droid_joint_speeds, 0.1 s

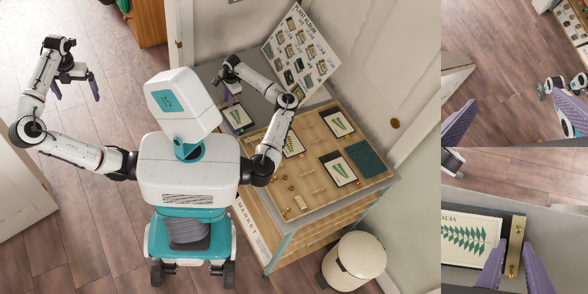R joints 89 25 -91 73 -91 89 -72, 554 -142 25, 0 0 -100, 86 51 0, 29. L joints 11 134 4 98 136 -98 9, 324 433 313, 0 0 -100, 0 -100 0, 128. Torso joints 314. Base. Camera -583 -67 1476, 52 -3 -85, 2 -100 4

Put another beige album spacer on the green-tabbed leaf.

[0.17, 0.02, 0.08, 0.05, 0.10, 0.19, 0.03, 0.77, 0.02, -0.01, -0.01, 0.01, 0.00, 0.00, 0.00, 0.00, 0.001, 0.000, 0.000, 0.00]
